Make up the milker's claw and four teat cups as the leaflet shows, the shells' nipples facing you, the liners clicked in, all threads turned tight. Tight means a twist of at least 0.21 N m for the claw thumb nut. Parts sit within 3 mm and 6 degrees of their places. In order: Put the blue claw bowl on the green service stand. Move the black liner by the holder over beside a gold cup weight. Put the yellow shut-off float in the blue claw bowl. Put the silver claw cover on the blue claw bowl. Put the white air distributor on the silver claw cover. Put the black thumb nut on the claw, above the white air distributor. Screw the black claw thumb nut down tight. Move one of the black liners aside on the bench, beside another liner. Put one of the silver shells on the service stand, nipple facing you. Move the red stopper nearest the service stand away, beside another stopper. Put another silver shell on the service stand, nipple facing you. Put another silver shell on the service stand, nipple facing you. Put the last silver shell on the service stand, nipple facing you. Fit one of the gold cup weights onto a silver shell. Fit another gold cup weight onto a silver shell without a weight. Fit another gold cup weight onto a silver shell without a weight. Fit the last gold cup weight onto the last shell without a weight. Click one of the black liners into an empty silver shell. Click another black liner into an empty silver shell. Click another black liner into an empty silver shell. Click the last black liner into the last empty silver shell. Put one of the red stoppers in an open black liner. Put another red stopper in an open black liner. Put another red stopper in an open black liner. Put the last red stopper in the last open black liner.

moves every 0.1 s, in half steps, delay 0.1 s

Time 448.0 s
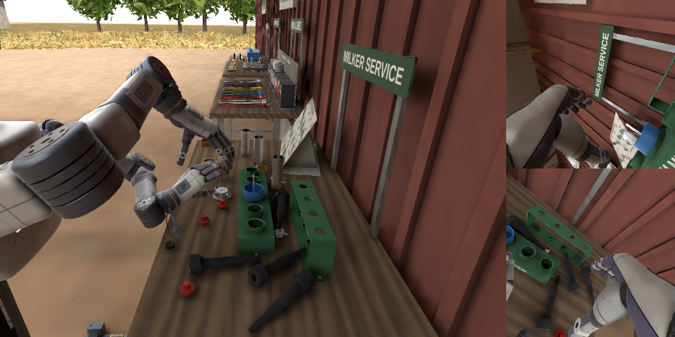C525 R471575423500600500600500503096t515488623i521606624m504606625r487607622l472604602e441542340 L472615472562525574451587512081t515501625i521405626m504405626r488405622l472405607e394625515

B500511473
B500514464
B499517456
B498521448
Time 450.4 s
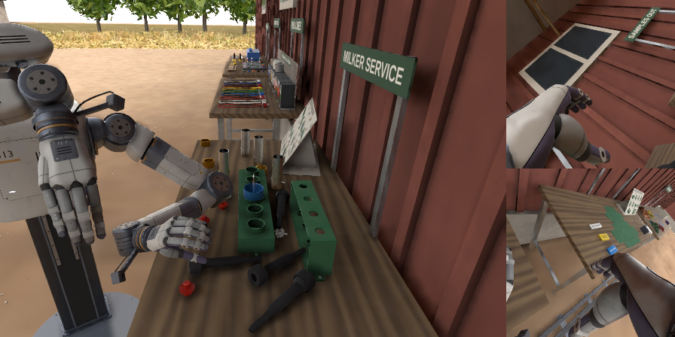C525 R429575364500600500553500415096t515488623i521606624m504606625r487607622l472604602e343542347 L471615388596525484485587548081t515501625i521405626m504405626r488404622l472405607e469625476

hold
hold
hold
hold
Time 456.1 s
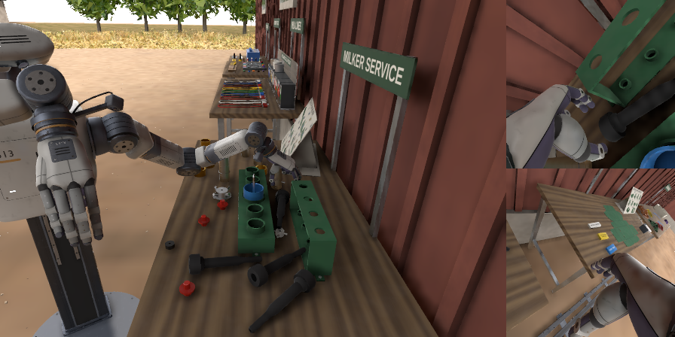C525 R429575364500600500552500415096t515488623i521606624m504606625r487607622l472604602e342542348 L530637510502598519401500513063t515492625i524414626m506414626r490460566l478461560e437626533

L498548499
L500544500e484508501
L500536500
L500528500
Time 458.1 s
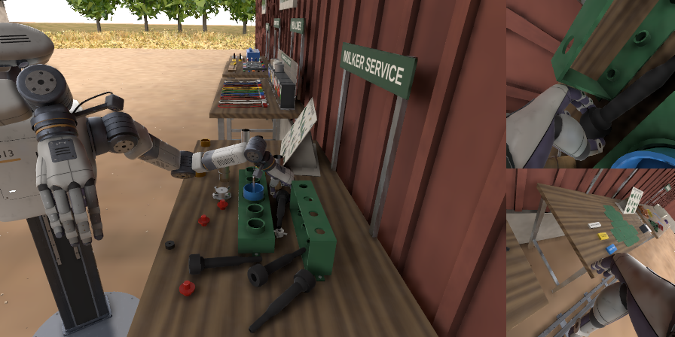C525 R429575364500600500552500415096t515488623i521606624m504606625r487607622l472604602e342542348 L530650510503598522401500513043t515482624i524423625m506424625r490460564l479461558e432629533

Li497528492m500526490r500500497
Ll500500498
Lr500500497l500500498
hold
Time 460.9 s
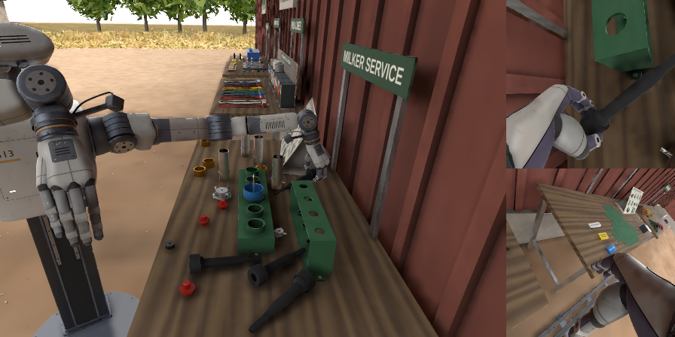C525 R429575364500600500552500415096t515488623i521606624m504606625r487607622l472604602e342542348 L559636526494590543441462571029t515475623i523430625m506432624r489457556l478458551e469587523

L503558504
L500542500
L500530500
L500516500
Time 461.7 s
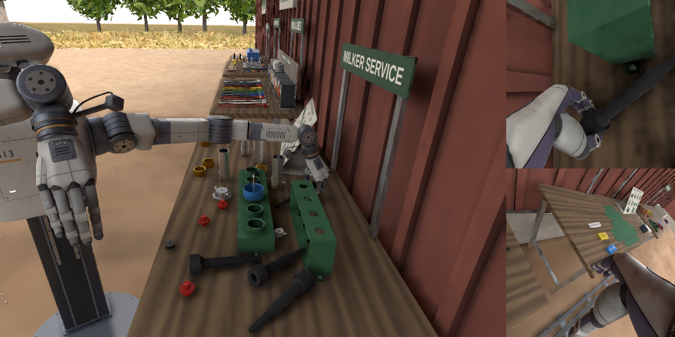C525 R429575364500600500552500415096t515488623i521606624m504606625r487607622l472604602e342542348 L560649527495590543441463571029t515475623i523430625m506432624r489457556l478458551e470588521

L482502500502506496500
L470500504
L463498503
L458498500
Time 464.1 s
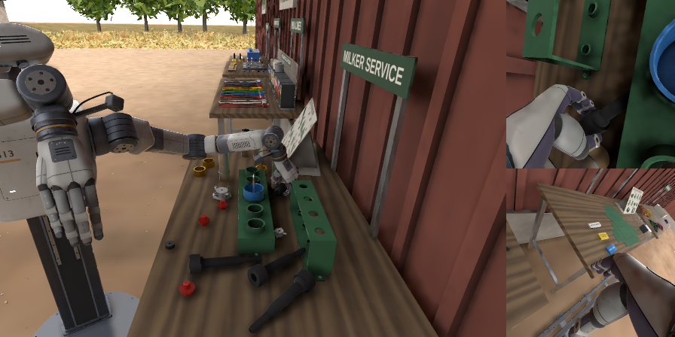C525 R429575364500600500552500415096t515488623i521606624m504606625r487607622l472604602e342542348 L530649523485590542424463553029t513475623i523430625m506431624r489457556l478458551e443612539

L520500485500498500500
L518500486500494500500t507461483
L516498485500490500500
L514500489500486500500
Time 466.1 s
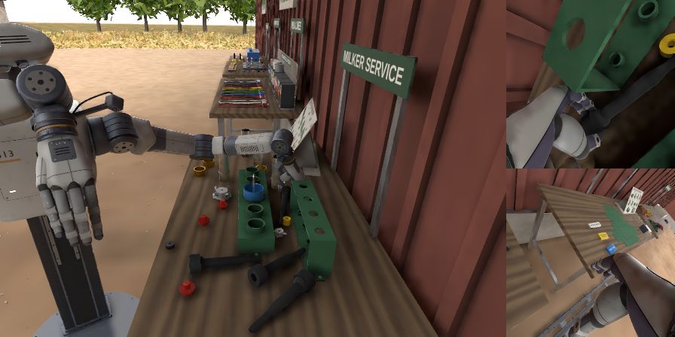C525 R429575364500600500552500415096t515488623i521606624m504606625r487607622l472604602e342542348 L534649517468589531408462514029t515475623i523430625m505432624r489457556l478458551e451610533

L500486500
L500468500
L500442500e509478504
L500424500t505461482i498522492
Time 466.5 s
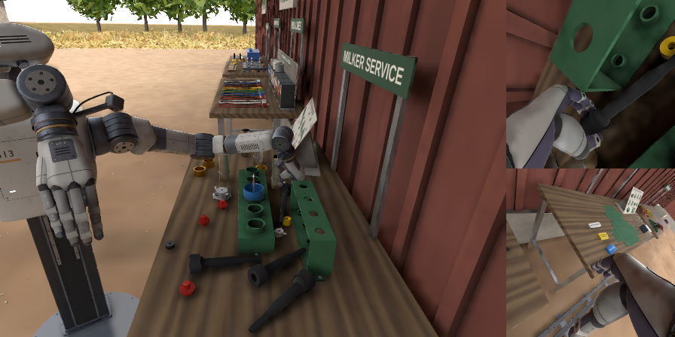C525 R429575364500600500552500415096t515488623i521606624m504606625r487607622l472604602e342542348 L534645517468589531408462514029t515475623i523430625m505432624r489457556l478458551e452610533

L498410499
L497404501498500499500
L488408512494498495500
L474416523488494488500
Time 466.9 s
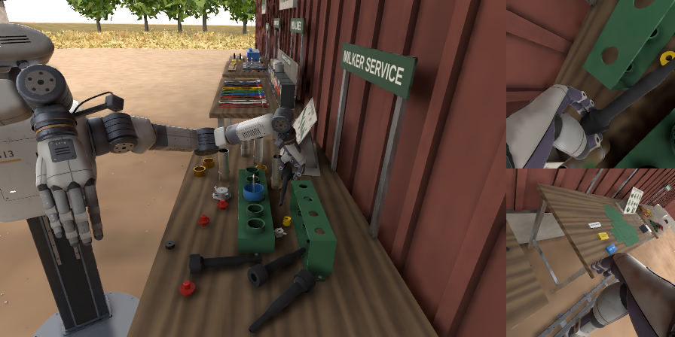C525 R429575364500600500552500415096t515488623i521606624m504606625r487607622l472604602e342542348 L533627517469590530408464515029t515475623i524430625m505432624r489457556l478458551e455605533

L449426547479490475500e456540519
L430436565470484466500e426556532
L418452581470482466500e411556536
L417466587475482473500e414548528
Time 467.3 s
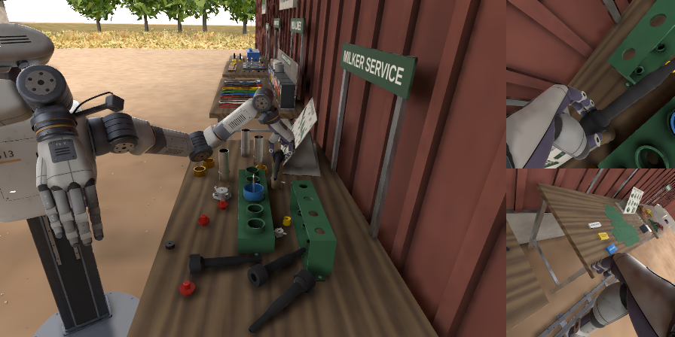C525 R429575364500600500552500415096t515488623i521606624m504606625r487607622l472604602e342542348 L523613526485598513402484511029t514475623i524430625m505432624r489457556l478458551e447611537

L424488588485484484500e417526532
L431506591493486497500e424512531
L436522594499486506500e435506527
L441532594503488512500
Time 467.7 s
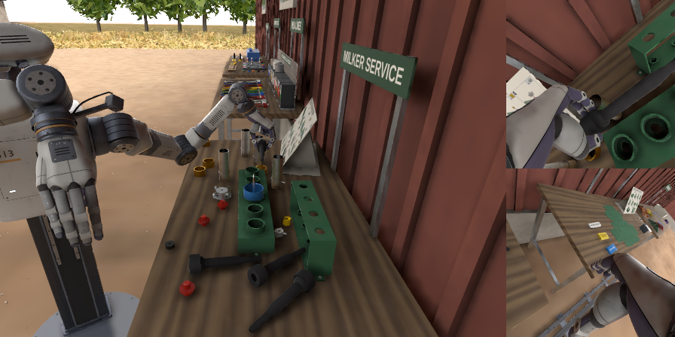C525 R429575364500600500552500415096t515488623i521606624m504606625r487607622l472604602e342542348 L508611544494600503400494501029t514475623i524430625m505432624r489457556l478458551e430617543

L443538595507488514500
L445536594507488514500
L444536593507488514500
L443536595507488514500
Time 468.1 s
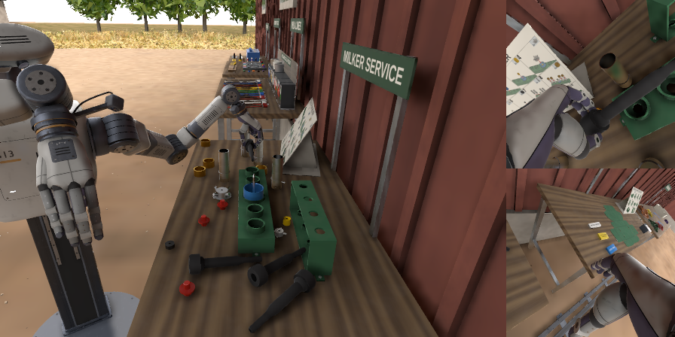C525 R429575364500600500552500415096t515488623i521606624m504606625r487607622l472604602e342542348 L496618564485599505401485492029t514475623i524430625m505432624r489457556l478458551e420618546

L443534595507488514500e465498508
L443536595507488514500e469498505
L444536593508490512500
L441536594508490512500
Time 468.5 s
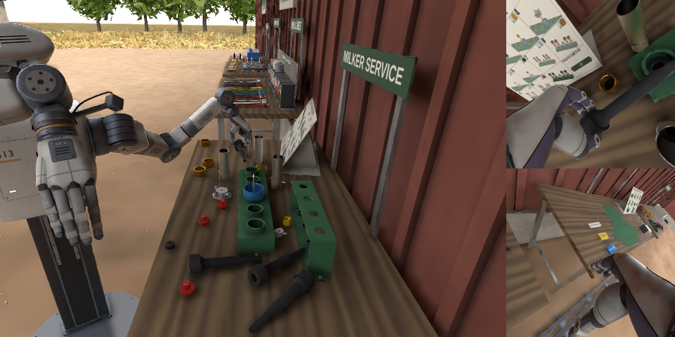C525 R429575364500600500552500415096t515488623i521606624m504606625r487607622l472604602e342542348 L484625583475596508404476483029t514475623i524430625m505432624r489457556l478458551e412617548

L441534594507488514500
L443536595507488514500
L445536595508488515500
L444538593509488513500e495488506
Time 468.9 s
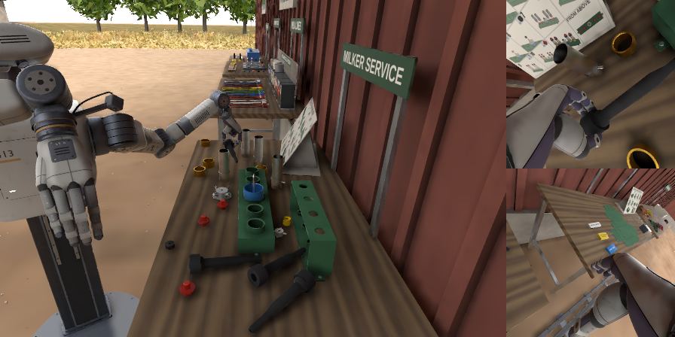C525 R429575364500600500552500415096t515488623i521606624m504606625r487607622l472604602e342542348 L471633602465593510409468475029t514475623i524430625m505432624r489457556l478458551e406614551

L449542580507490510500e507502499
L462548562505494509500e508504497
L479544536504496506500e504506497
L492534516
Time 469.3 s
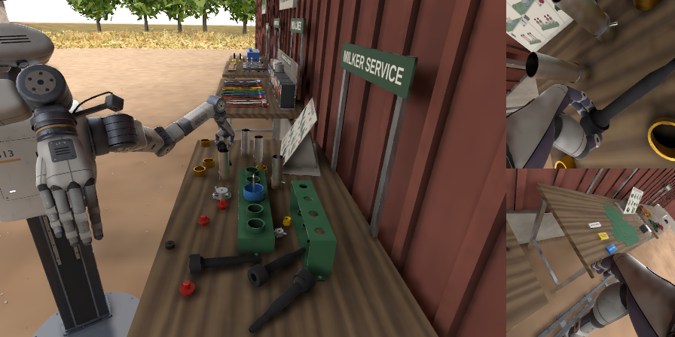C525 R429575364500600500552500415096t515488623i521606624m504606625r487607622l472604602e342542348 L462641617457590510413462467029t514475623i524430625m505432624r489457556l478458551e406612552

L499520502
hold
hold
hold
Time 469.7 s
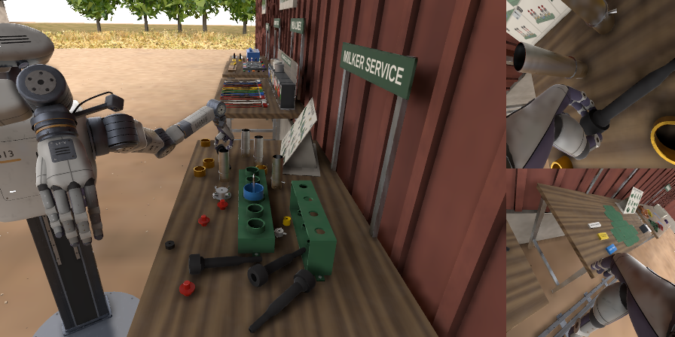C525 R429575364500600500552500415096t515488623i521606624m504606625r487607622l472604602e342542348 L461645618457589511414462467029t514475623i524430625m505432624r489457556l478458551e406614551

L502500501i497523492m500517494
L502504501
L500506500
L500510500
L500510500
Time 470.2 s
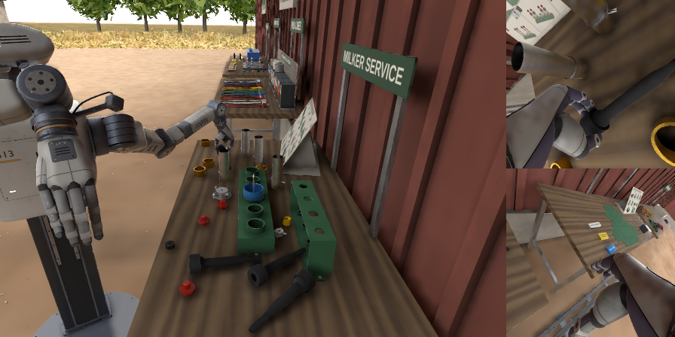C525 R429575364500600500552500415096t515488623i521606624m504606625r487607622l472604602e342542348 L461646618457589511414462467029t514475623i525430625m506431624r489457556l478458551e407614551

L500512500
L498512499
L498512499
L500510500
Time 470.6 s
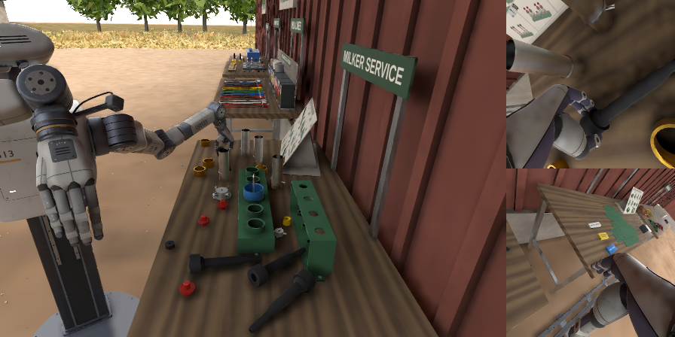C525 R429575364500600500552500415096t515488623i521606624m504606625r487607622l472604602e342542348 L461648618457589511414462467029t514475623i525430625m506431624r489457556l478458551e407615551

L500508500
L500506500
hold
Lt507461483m499518493
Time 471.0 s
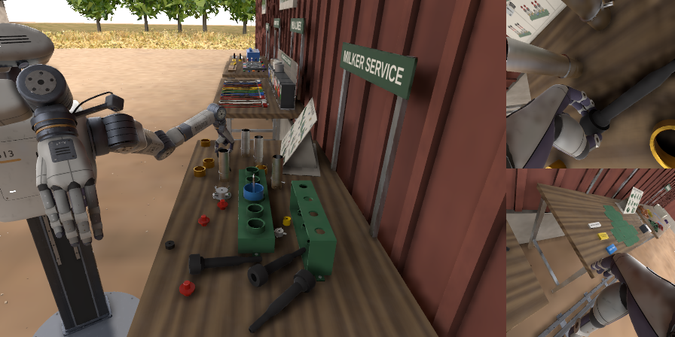C525 R429575364500600500552500415096t515488623i521606624m504606625r487607622l472604602e342542348 L461650618457589511414462467029t514475623i525430625m506431624r489457556l478458551e406615550

hold
hold
Lt503479494i498512497m500509497
Lt499500500i500501500m501500500
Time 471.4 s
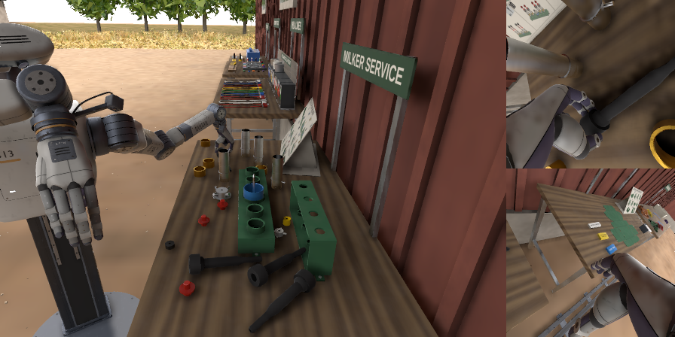C525 R429575364500600500552500415096t515488623i521606624m504606625r487607622l472604602e342542348 L461650618457589511414462467029t515475623i525430625m506432624r489457556l478458551e406615550

Lt499502500i500498500m500498500
Lt500503499i500496500m500496500
Lt500509500i500489500m500490500r500501502l500501501
Lt501517500i499481500m500481500r501504503l501503503
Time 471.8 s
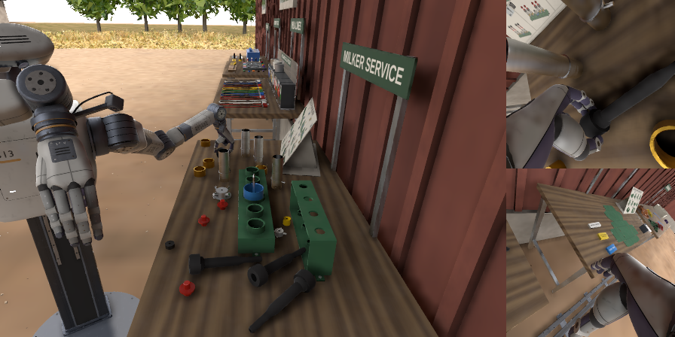C525 R429575364500600500552500415096t515488623i521606624m504606625r487607622l472604602e342542348 L461650618457590511414462467037t514480623i525427625m506428625r489457556l478458551e407615550

L500500500t501515501i499485500m500485500r500501505l500501504
Lt501507500i499495500m500493500r500501504l501501503
Lt500500501r500500507l500499504
Lm500502501r500501505l501501505
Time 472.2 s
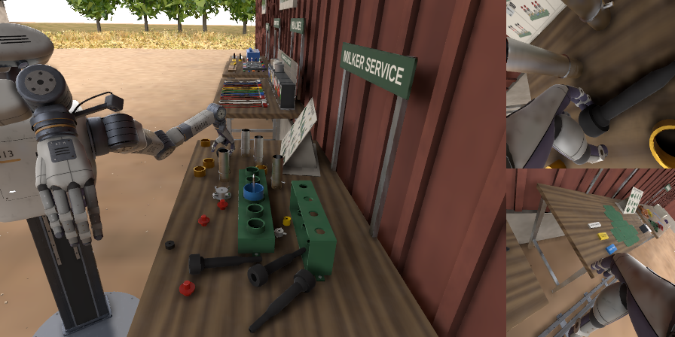C525 R429575364500600500552500415096t515488623i521606624m504606625r487607622l472604602e342542348 L461650618457590511413462467067t515494624i523412625m506412625r490459561l478460555e406615550

Lr500500504
hold
Lr500500501
Li501501501
hold
L500500500
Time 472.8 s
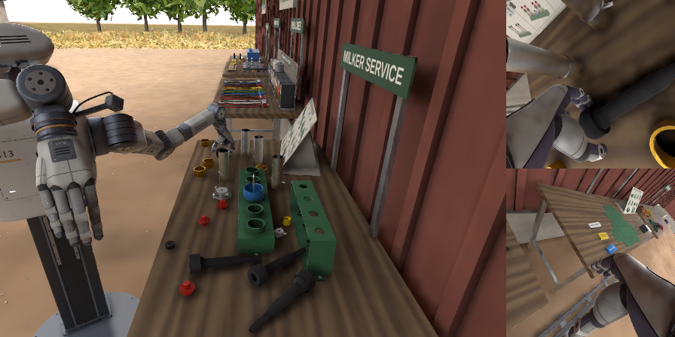C525 R429575364500600500552500415096t515488623i521606624m504606625r487607622l472604602e342542348 L461650618457590511413463467064t514493625i524413626m506414626r490460566l479461559e406615550

L500490500
L500474500
L500448500
L500434500
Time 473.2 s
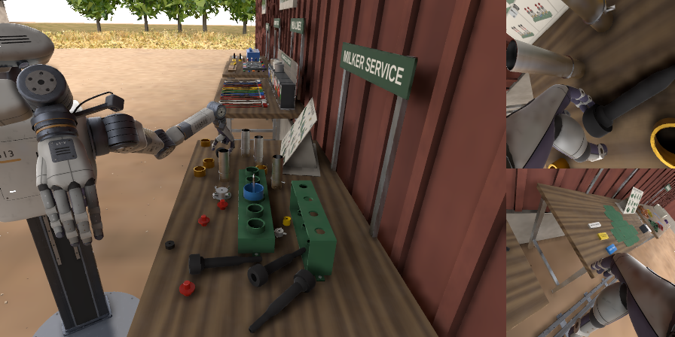C525 R429575364500600500552500415096t515488623i521606624m504606625r487607622l472604602e342542348 L461646618457590511414462467064t514493625i524414626m506414626r490460566l479461559e406614551

L500440500
L501458498
L502480501
L502492501
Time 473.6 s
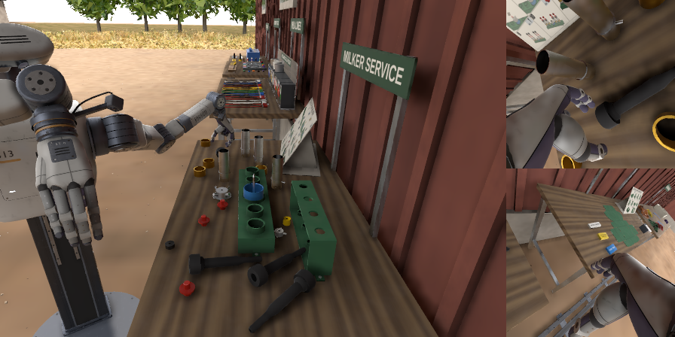C525 R429575364500600500552500415096t515488623i521606624m504606625r487607622l472604602e342542348 L461636618457590511413462467064t514493625i524414626m506414626r490460566l479461559e406609553

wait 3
Lt501501500i499499500
Lt500505500i497494500m499512496
Lt500512500i494487500m499530481
Lt500516499i493483498m499537463
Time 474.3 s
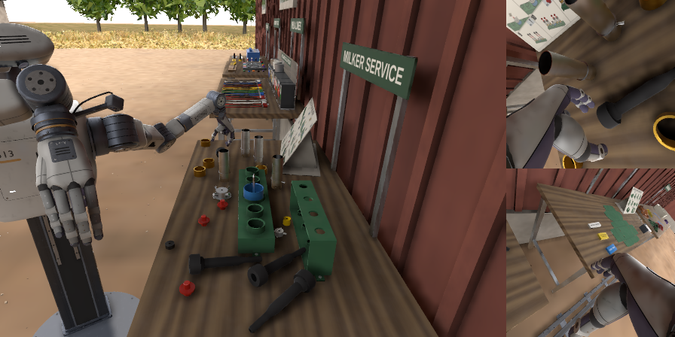C525 R429575364500600500552500415096t515488623i521606624m504606625r487607622l472604602e342542348 L461635618457590511414462467064t515494625i523412626m506417625r490460566l479461559e407609553

Lt501514498i494487497m500528460
Li498494498m500512471
Lt500504499i498498499m501504488
Lm501502493
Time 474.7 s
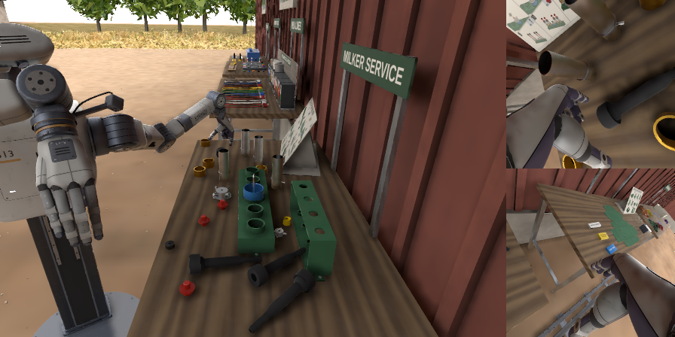C525 R429575364500600500552500415096t515488623i521606624m504606625r487607622l472604602e342542348 L461635618457590511414462467070t515510623i516395624m505455582r490460566l479461559e407609553

Lm501501496
hold
hold
hold
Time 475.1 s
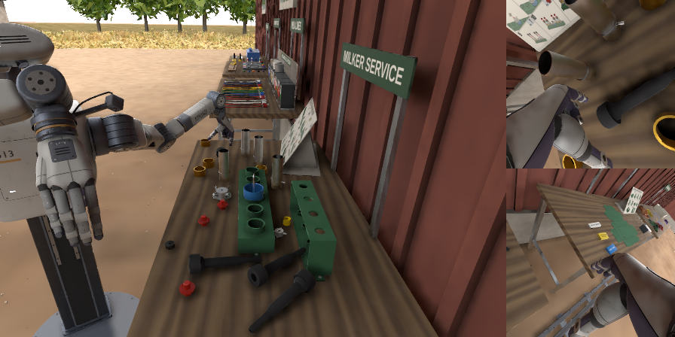C525 R429575364500600500552500415096t515488623i521606624m504606625r487607622l472604602e342542348 L461635618457590511414462467072t515512623i515395624m506457575r490460566l479461559e407609553

hold
L498494490499498497500t500485502i500516502
L498488477496496494500t500483502i500518502
L496476456491492487500i500515501
L497464435487488481500t500491500i500511500
L496454419485484475500t500491500i500511500e485544480
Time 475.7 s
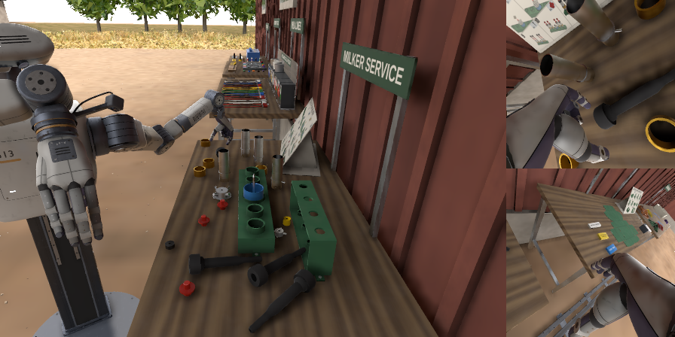C525 R429575364500600500552500415096t515488623i521606624m504606625r487607622l472604602e342542348 L461633614461592507413465465048t515497625i515412626m506457575r490460566l479461559e405611552

L495448407482482472500t500490500i500511500
L494446404480480471500t500491500i500511500e483540479
L493446402479480470500t500491500i500506500e463524485
L493446402479480470500t500492500i500504500e446510493
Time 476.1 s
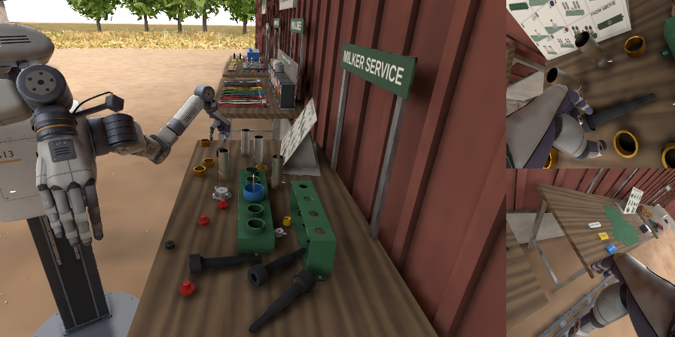C525 R429575364500600500552500415096t515488623i521606624m504606625r487607622l472604602e342542348 L461623595479598494412478458031t515486625i515425626m506457575r490460566l479461559e401620548

L494446400479480470500t501491498i501513497m500500498r500500499l500500499e436502495
L495446401480482471500t500497500i500501500m500500499r500500499l500499500e434496496
L495448401480482473500t500499500r500500501l500500501e442500491
L503452398480482473500m500500501r500500501l500500501e452502489
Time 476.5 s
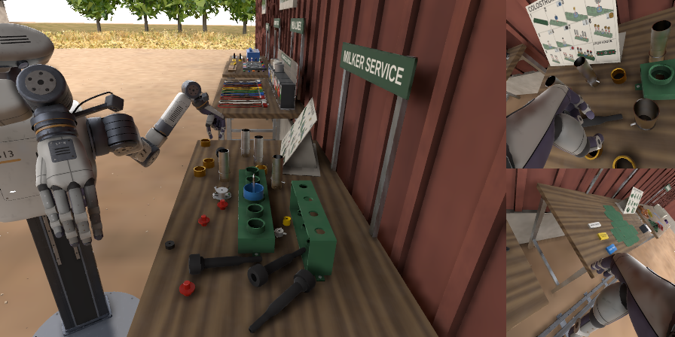C525 R429575364500600500552500415096t515488623i521606624m504606625r487607622l472604602e342542348 L461612575501598480415490448016t515477624i516435624m507457573r490460566l478461559e389621546

L513460396481484474500e477512487
L528472398483488479500e506522487
L540484400488490483500e532526488
L556496403492494489500
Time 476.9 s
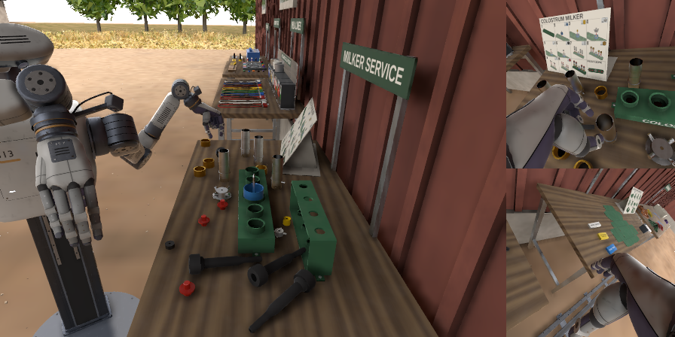C525 R429575364500600500552500415096t515488623i521606624m504606625r487607622l472604602e342542348 L464604554521593470420498440020t515478625i515429626m507457574r490460566l478461560e384624544

L567506408496496494500
L573514415
L575516416498500499500
L576518416
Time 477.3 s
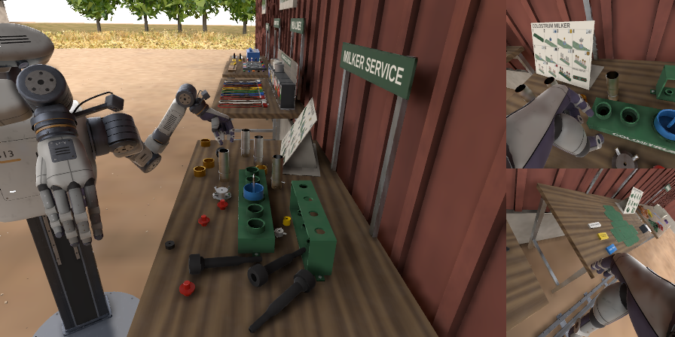C525 R429575364500600500552500415096t515488623i521606624m504606625r487607622l472604602e342542348 L477605535527591468423500437020t515478625i515429626m507457574r490460566l478461560e394626543

L576520416
L576520418
L576518416
L576518418
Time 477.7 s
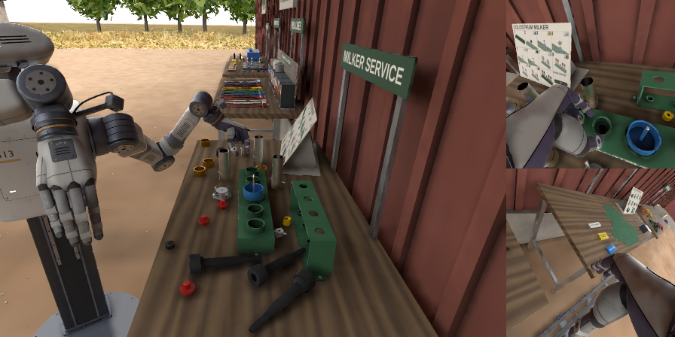C525 R429575364500600500552500415096t515488623i521606624m504606625r487607622l472604602e342542348 L492609518526591467422500437020t515478625i515429626m507457574r490460566l478461560e408625544

L576518418
L576518418e579476491
L576518418e580470489
L571522423e576472484
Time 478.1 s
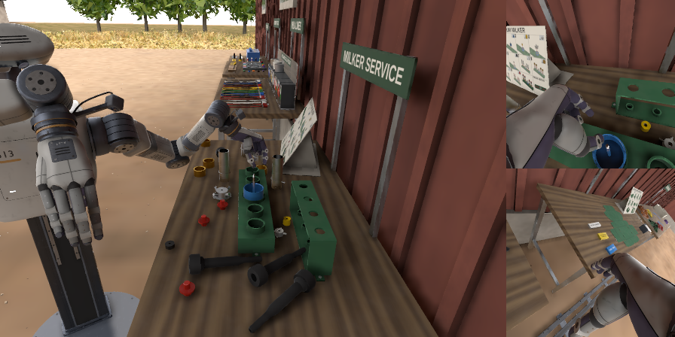C525 R429575364500600500552500415096t515488623i521606624m504606625r487607622l472604602e342542348 L508612501526591467422500437020t515478625i515429626m507457574r490460566l478461560e425621543

L563528430e564478481
L546544449e535498481
L530558463e513514482
L520568476e496520489
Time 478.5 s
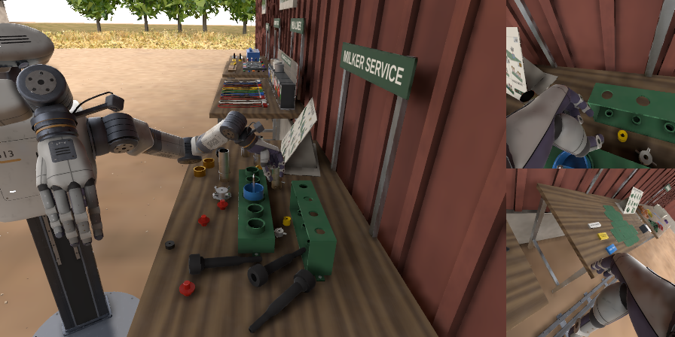C525 R429575364500600500552500415096t515488623i521606624m504606625r487607622l472604602e342542348 L521619487526591467422500437020t515478625i515429626m507457574r490460566l478461560e438617539

L516568479e492516494
L512556484
L510538489
L504518495
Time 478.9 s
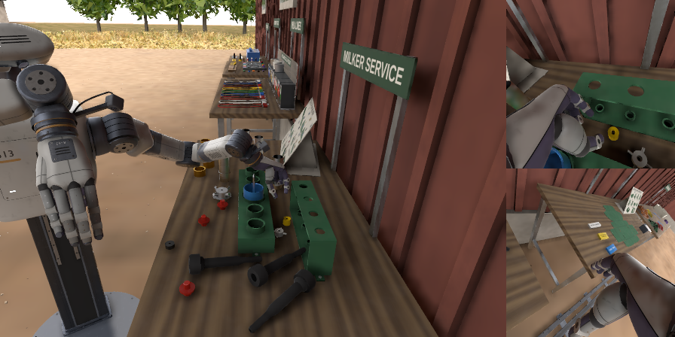C525 R429575364500600500552500415096t515488623i521606624m504606625r487607622l472604602e342542348 L524632483527591467422500437020t515478625i515429626m507457574r490460566l478461560e437620537

hold
hold
L502508496
L506518492
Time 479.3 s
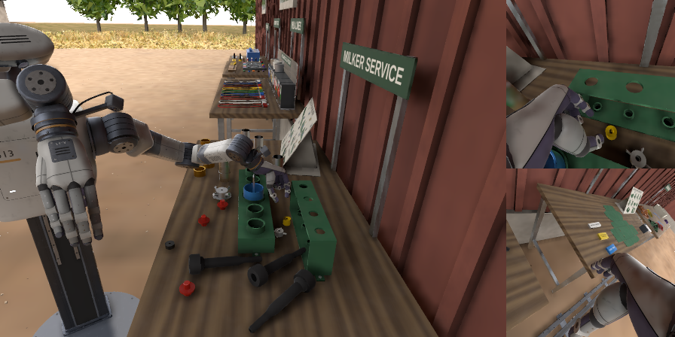C525 R429575364500600500552500415096t515488623i521606624m504606625r487607622l472604602e342542348 L525634482527591467422500437020t515478625i515429626m507457574r490460566l478461560e437621537

L510532489
L513542486
L513550486e503504495
L514548484e504502495
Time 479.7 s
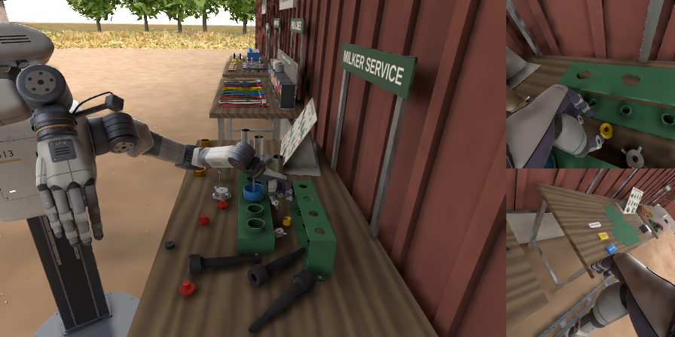C525 R429575364500600500552500415096t515488623i521606624m504606625r487607622l472604602e342542348 L527641480527591467422500437020t515478625i515429626m507457574r490460566l478461560e437622536

L511544485
L510538487
L506530492
L505522494
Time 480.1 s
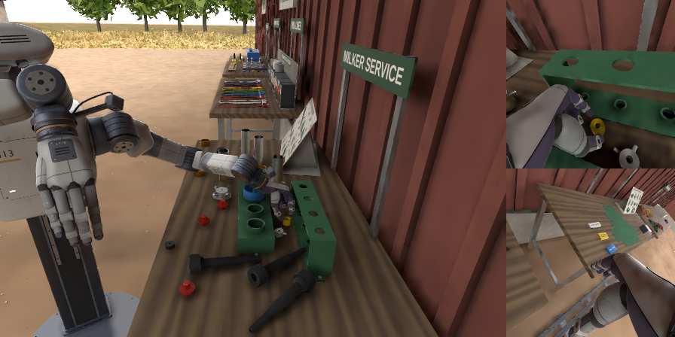C525 R429575364500600500552500415096t515488623i521606624m504606625r487607622l472604602e342542348 L529650477527591467422500437020t515478625i515429626m507457574r490460566l478461560e438623535

hold
L501504498
hold
Lt500493500i500506500
hold
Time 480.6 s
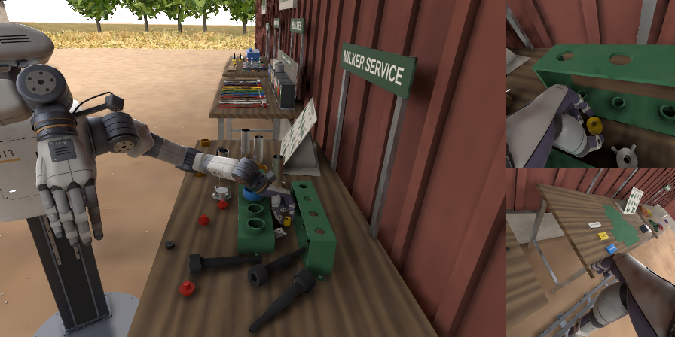C525 R429575364500600500552500415096t515488623i521606624m504606625r487607622l472604602e342542348 L530652476527591467422500437020t515477625i515429626m507457574r490460566l478461560e438624534

Li500506500
Lt500495500i500506500
Lt500500499i500502499
Lt500495498i500506498m500500499r500500499l501500499
Lt500490497i501509497m500500497r500500497l501500497
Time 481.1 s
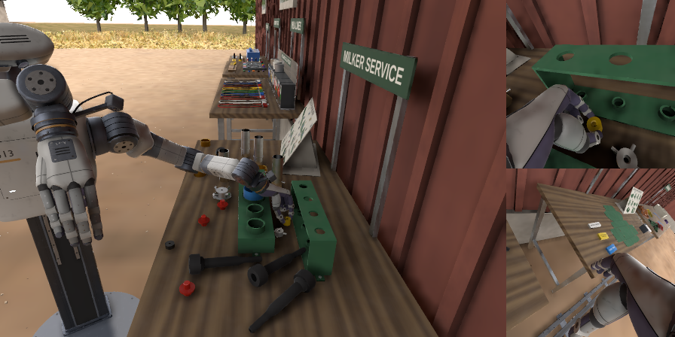C525 R429575364500600500552500415096t515488623i521606624m504606625r487607622l472604602e342542348 L530652476527591467422500437011t515471625i515435626m507457574r490460566l478461560e438624534

Lt501487497i502511497
Lm500500497r500500497l501500497
Lt501489497m500500497r500500497l501500497
Li501511497m500500497r500500497
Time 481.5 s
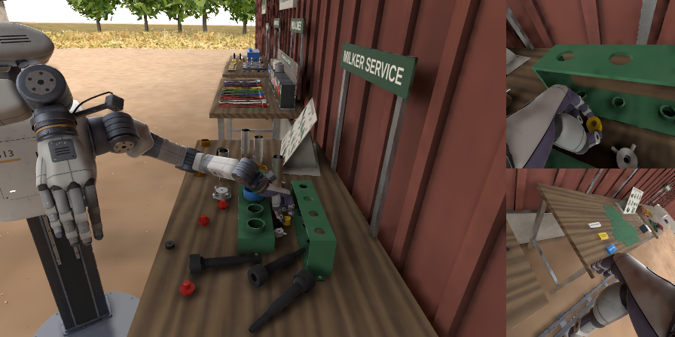C525 R429575364500600500552500415096t515488623i521606624m504606625r487607622l472604602e342542348 L530652476527591467422500437009t515470624i516436625m507456571r490460563l479461557e438624534

Lm500500497r500500497l500500498
Lm500500497r500500497l500500498
L499498502
L498490504m500500497r500499497l500499498
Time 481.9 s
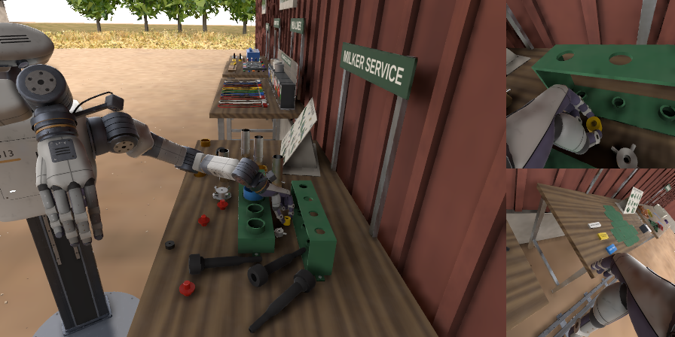C525 R429575364500600500552500415096t515488623i521606624m504606625r487607622l472604602e342542348 L530652476527591467422500437009t515470624i515436625m507456568r490460560l479461554e438624534

L494476508
L489452515m500500497e499488513
L484432521e497484516
L479416526m500499498r499499499l500499499e497482516
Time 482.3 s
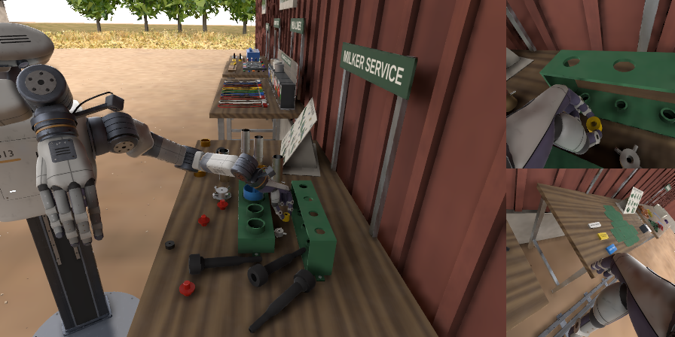C525 R429575364500600500552500415096t515488623i521606624m504606625r487607622l472604602e342542348 L529647478527591467422500437009t515470624i515436625m507456565r490459557l479460552e438623535

L473410529500504500500e493484515
L462410533500518500500e475490519
L451416539500534500500r500498499l500499500e458496524
L442422544500546500500
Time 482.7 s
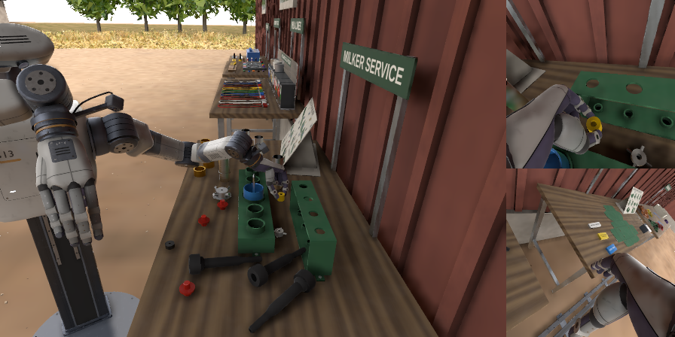C525 R429575364500600500552500415096t515488623i521606624m504606625r487607622l472604602e342542348 L523629484525590466419500441009t515470624i515436625m507455563r490459556l478459551e435620538

L438424544500554500500
L437426541500556500500
L438432538500556500500
L449460534500546500500
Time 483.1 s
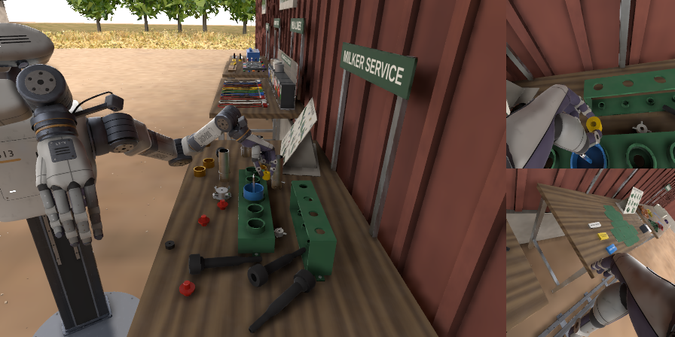C525 R429575364500600500552500415096t515488623i521606624m504606625r487607622l472604602e342542348 L510614492512591459404500472009t515470624i515436625m507455563r490457556l478458551e426620543

L464492525500534500500
L481516513499520502500
L494524504
L500520500
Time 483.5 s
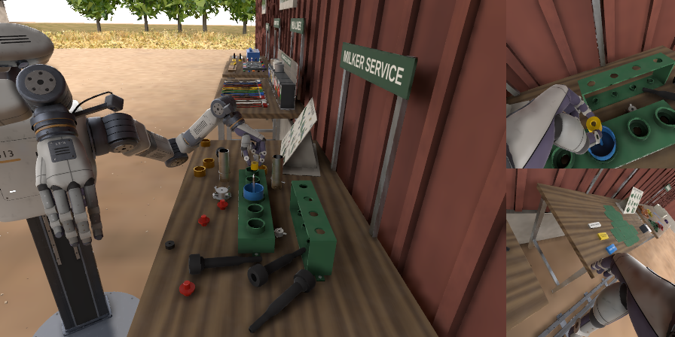C525 R429575364500600500552500415096t515488623i521606624m504606625r487607622l472604602e342542348 L502610497502591458400500497009t515470624i515436625m507455563r490457556l478458551e421621544

hold
hold
hold
L499508497501500498500
L500516496
